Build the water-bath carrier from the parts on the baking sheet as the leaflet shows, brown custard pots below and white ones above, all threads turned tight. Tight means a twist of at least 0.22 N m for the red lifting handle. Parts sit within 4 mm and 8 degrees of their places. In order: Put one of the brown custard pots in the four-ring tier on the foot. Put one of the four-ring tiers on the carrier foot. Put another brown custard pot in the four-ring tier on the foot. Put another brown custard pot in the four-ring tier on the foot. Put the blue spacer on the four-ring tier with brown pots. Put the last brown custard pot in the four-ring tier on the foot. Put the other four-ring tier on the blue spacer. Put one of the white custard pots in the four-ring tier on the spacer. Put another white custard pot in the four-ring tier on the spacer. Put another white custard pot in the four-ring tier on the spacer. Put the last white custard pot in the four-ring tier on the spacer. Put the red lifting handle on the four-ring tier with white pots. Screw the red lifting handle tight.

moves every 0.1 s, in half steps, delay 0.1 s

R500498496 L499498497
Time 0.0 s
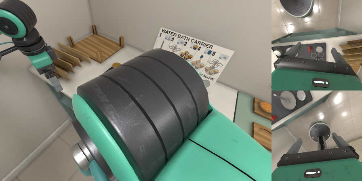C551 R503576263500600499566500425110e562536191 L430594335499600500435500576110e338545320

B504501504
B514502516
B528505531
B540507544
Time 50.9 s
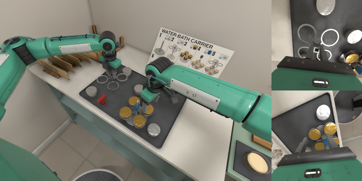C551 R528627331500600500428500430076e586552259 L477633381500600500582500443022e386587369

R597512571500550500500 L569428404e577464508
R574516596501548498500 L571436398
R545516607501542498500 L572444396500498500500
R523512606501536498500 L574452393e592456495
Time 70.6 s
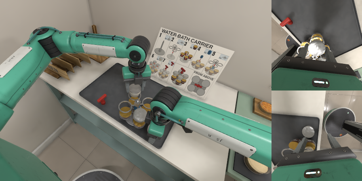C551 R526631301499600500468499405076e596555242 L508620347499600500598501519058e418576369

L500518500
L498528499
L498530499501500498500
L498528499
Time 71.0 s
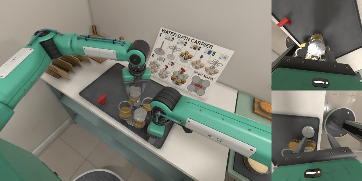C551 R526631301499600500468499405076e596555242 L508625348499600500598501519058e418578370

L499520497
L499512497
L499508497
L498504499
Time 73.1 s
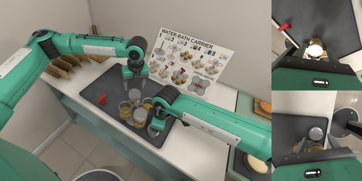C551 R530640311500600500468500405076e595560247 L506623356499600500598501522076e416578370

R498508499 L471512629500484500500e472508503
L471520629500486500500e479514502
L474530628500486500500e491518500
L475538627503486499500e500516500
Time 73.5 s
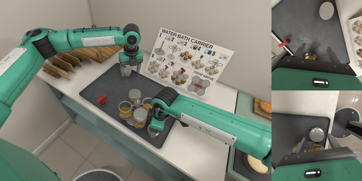C551 R530642311500600500468500405076e595560248 L501626384499600499595501533076e410579371

L477544617503486499500
L480546600503488499500
L486548571502492501500
L490544542502496501500
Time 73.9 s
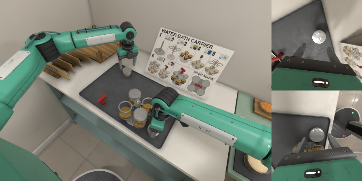C551 R530642311500600500468500405076e595561248 L496636407499600499591501541076e410582371

L496534518
L499522502
L502508496
hold
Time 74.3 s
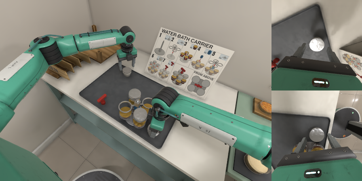C551 R530642311500600500468500405076e595561248 L495643411499600499591501542076e412586370

hold
L499498497
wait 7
R499506497 L499506497
R502516496 L499514497
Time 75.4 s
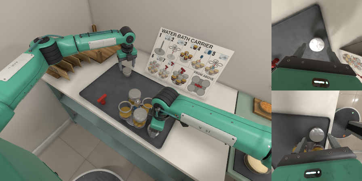C551 R530642311500600500468500405076e595561248 L496643411499600500591501542076e412586370

R502526496 L499524497
R501530498 L501528498
R499524497 L501524498
R499514497 L499514497
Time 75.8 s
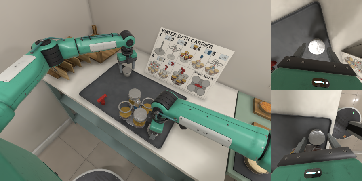C551 R531647311500600500468500405076e595564249 L496648411499600500591501542076e412589370

R499506497 L499506497
R499504497 L499502497
L499500497
hold
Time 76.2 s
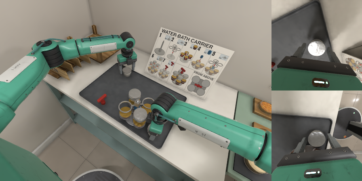C551 R531649311500600500468500405076e595565249 L496650411499600500591501542076e412590370

R498498499500500500478 L499498497500500500478
hold
hold
hold
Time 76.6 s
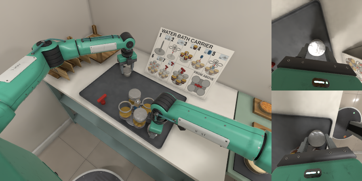C551 R530649311500600500468500405058e595565249 L496650411499600499591501542058e412590370

hold
R501498498501500498495 L499498497500500500495
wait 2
R499486497
R499470497
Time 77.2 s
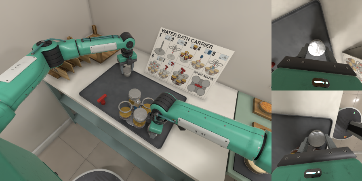C551 R531649311500600500468500405058e595565250 L496650411499600499591501542058e412590370

R503446503500498500500
R508428512499494502500e498468490
R519412532500486500500e494460493
R525402553500474500500e487462505
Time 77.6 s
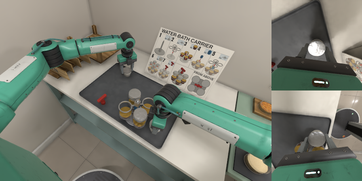C551 R532637313500600500471500404058e595560248 L496650411499600499591501542058e412590370

R515404570500462500500
R499414582500454500500
R468438578501452498500
R445464565501456498500 L498498499
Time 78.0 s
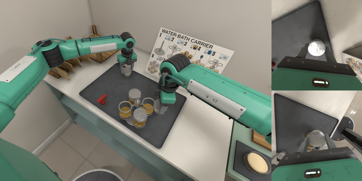C551 R534618329500600500499500400058e591553252 L496650411499600499591501542058e412590370

R444492543501466498500
R459512523500480500500
R479518508502490501500
R494516499
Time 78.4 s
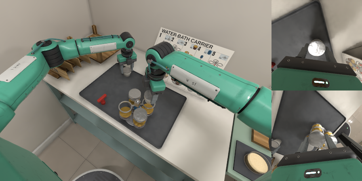C551 R524618337500600500520499402058e582553264 L495650411499600499591501542058e412590370

R500508496
hold
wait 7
R502498496
hold
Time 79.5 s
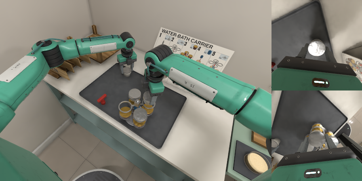C551 R523620337500600500521500402058e582555265 L495650411499600499591501542058e412590370

hold
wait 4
R500506496
R500518496e498506504
R502526496
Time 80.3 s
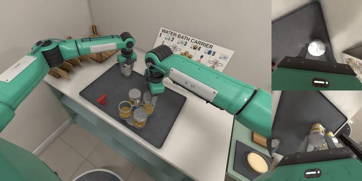C551 R524620337500600500521500402058e583555264 L495650411499600499591501542058e412590370

R502528496
R501526498
R499522497
R499514497
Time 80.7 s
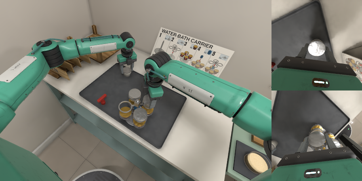C551 R524626337500600500521500402058e583557265 L495650411499600499591501542058e412590370

R499508497
R501504498
hold
hold
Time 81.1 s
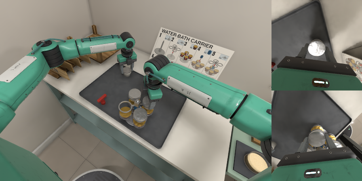C551 R524629337500600500521500402058e583559265 L495650411499600499591501542058e412590370

hold
R500500496500500500513
hold
hold
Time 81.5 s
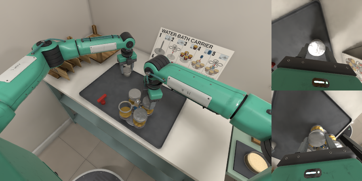C551 R524629337500600500521500402068e583559265 L495650411499600499591501542058e412590370

hold
hold
hold
R501498498
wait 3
R499486497 L499486497e504486500
R503472499 L500470496e504482500
R523462503 L501444483501508498500
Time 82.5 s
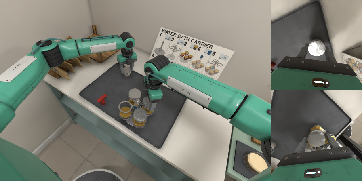C551 R524629337500600500521500402071e583559265 L495650411499600499591501542058e412589370

R550458511 L501428463500522500500
R581470520 L500422435502540501500
R606484527 L503418409500556500500
R618496530 L504426392500568500500e480466500
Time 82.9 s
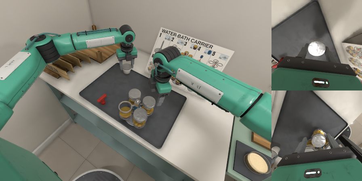C551 R534621340500600500521500402071e585556262 L496636404499600500596500527058e408583371

R622502532 L503432385499574502500
R621506534 L501440378499576502500
R617508532e502518505 L502448376497578501500
R611510531e497516512 L503454374497580501500
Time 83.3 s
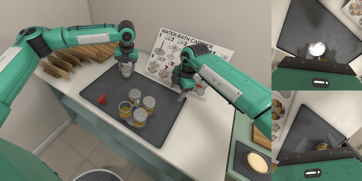C551 R559621347500600500521500402071e589561258 L496622381499600501597501476058e404577371

R599510528 L504460373497580501500
R576508521 L503466370500582500500
R549506513 L503476370500584500500e534490497
R522502505500500500500 L501492378497578501500e538496497
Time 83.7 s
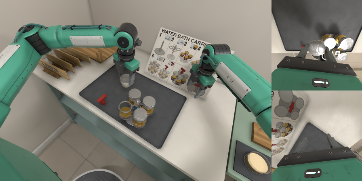C551 R580624353499600500521500402071e589564259 L497614355499600500567501426058e407574370

R506498501 L501508389497570501500e540508498
L502524422497550501500e531514498
L502534455500528500500e520522500
L499532482e506520501
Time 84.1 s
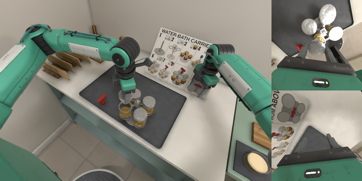C551 R583624354499600500521500402071e588564260 L497615333499600500524501403058e414574370

L499520493498502499500
L499508497
L498500499500500500500
hold
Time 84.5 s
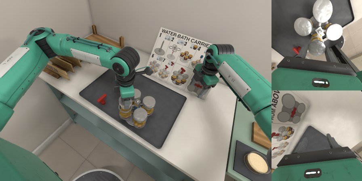C551 R583624354499600500521500402071e588565260 L497620331499600499520500402058e415577370

hold
hold
hold
L499498497
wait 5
R496498498
hold
hold
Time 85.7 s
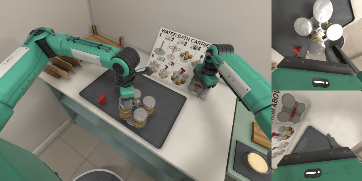C551 R583624354499600500521500402071e588565260 L497620331499600500520500402058e415577370

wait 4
L499508497
L499518497
L498526499
R498498499 L498528499
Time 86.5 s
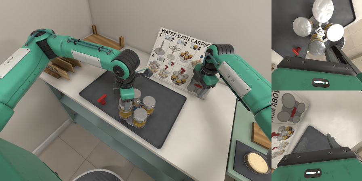C551 R583624354499600500521500402071e588565260 L497623331499600500520500402058e415578370

L499526497
L499520497
L497514497
L498508499
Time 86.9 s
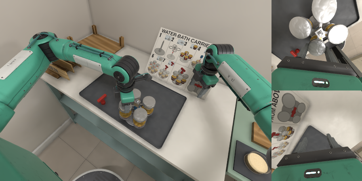C551 R583624355499600500521500402071e588565261 L497629331499600500520500402058e414581370

L498504499
hold
L499500497
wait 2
L499500497500500500513
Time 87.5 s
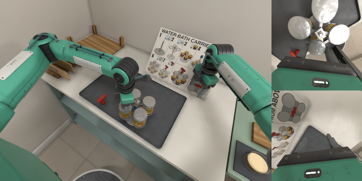C551 R583624355499600500521500402071e588565261 L497630331499600500520500402058e414582370

hold
hold
hold
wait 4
L498486499
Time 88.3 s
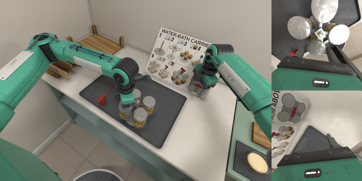C551 R583624355499600500521500402071e588565261 L497630331499600500520500402071e414582370

L496472500
L480462511500488500500
L459462523500474500465
L430476544500458500500
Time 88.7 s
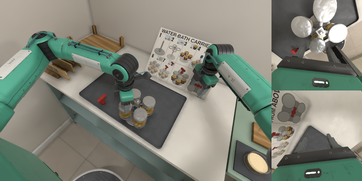C551 R583624355499600500521500402071e588565261 L496625331499600500523500403071e413580370

L410496556500446500500e396498498
L401518561500440500500e379504492
L406532559503442499500
L421546550502450501500
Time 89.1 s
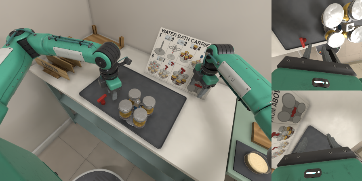C551 R583624355499600500521500402071e588564261 L479624343499600500556500417036e391579370

L439554539500462500500
L463554525500476500500
L480544511502488501500
L495530502
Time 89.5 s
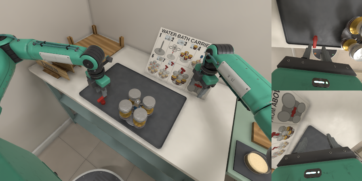C551 R583624355500600500521500402071e588565261 L466635352500600500578500437036e374585367

L499520497
L501508498500500500500
hold
hold
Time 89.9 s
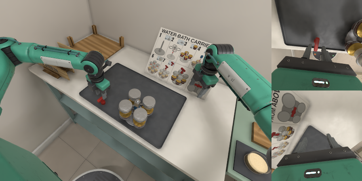C551 R583624355499600500521500402071e588565261 L465640352499600500579501438036e373587366

L499498497
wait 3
L499506497
L498516499
L498526499
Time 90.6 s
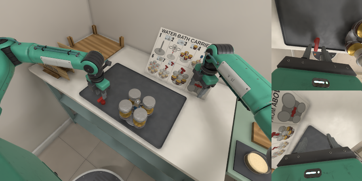C551 R583624355499600500521500402071e588565261 L465641352499600500579501438036e373587366

L499528497
L499522497
L501516498
L501508498
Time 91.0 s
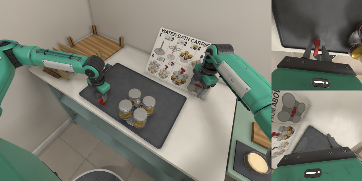C551 R583624355499600500521500402071e588565261 L464646352499600500579501438036e373590366

L499502497
L499500497
L499500497500500500473
L501498498
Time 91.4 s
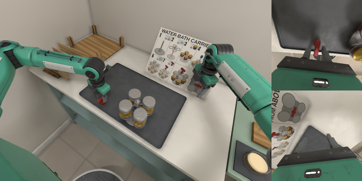C551 R583624355499600500521500402071e588565261 L464648352499600500579501438036e373590366

hold
hold
hold
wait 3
L499486497
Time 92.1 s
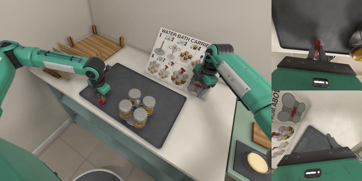C551 R583624355499600500521500402071e588565261 L465648352499600500579501438015e373590366

L502470496500496500500
L512450492500484500500
L526436485500468500500e536470512
L549420478500442500500e560462518
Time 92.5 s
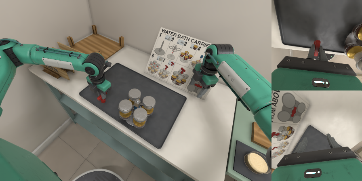C551 R583624355500600500521500402071e588565261 L466640352499600500583500445015e374588366

Re496500505 L565412472500420500500e581458518
L576412466500408500500e593454517
L582414464500400500500
L582418464500398500500
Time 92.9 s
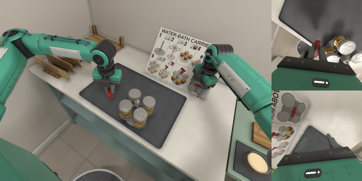C551 R583625355500600500521500402071e588564261 L480623346499600500600501501015e389579370

L579426465500398500500
L581434466500398500500
L581442466500400500500e589450487
L574458467501406498500e577454484
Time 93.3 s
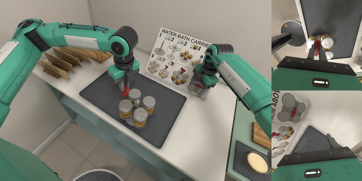C551 R583624355499600500521500402071e588564261 L498608339498600500573501568015e410569370

L563474471501418498500e566468483
L544500480501440498500e546490490
L527520488501462498500e528504495
L511526494500482500500
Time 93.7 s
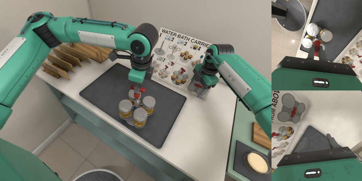C551 R583624354499600500521500402071e588564261 L510605334499600500528500596015e424561366

L501518498
L499508497
hold
hold
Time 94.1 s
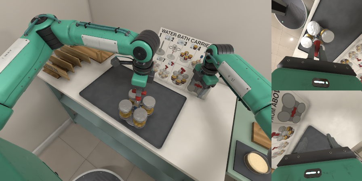C551 R583624355499600500521500402071e588564261 L511608334499600500524500597015e426563366

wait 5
L496500498
L496500500
hold
hold
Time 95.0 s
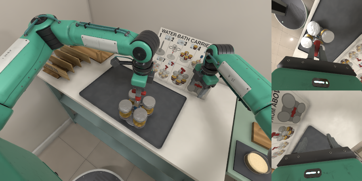C551 R583624355499600500521500402071e588564261 L511608334499600500524500597015e425563366

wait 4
L496502498
L496506498
L496510498
L499510497
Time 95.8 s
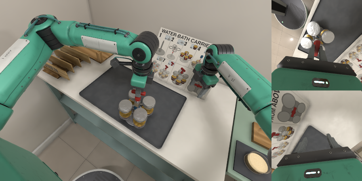C551 R583624355499600500521500402071e588564261 L511609334499600500524500597015e425564367

L499510497
L498508499
L498506499
L498504499
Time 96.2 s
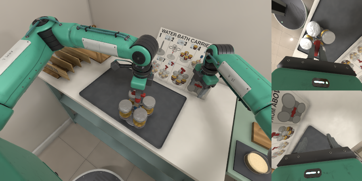C551 R583624355499600500521500402071e588564261 L511612334499600500524500597015e425565367

hold
hold
hold
hold
L496498498499520497500
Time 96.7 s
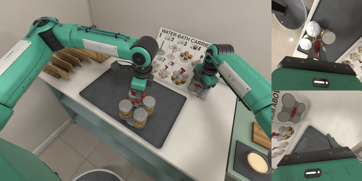C551 R583624355499600500521500402071e588564261 L511613334498600500524500597015e425566367

L496500498499558497500
L496502498500588500500
L498504499500598500500
L498504499500598500500
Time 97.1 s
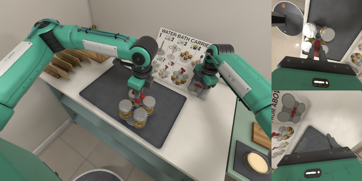C551 R583624354499600500521500402071e588564261 L511613334499600500557500582015e425568367

L498504499500596500500
L498502499498596499500
L496502498500598500500
L496502498500600500500
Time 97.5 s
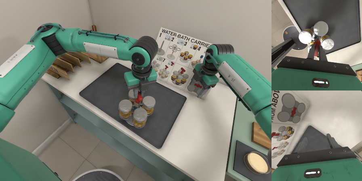C551 R583624354499600500521500402071e588564261 L511613334499600500597501526015e426572368

L498502499498584499500
L498502499500546500500
hold
hold
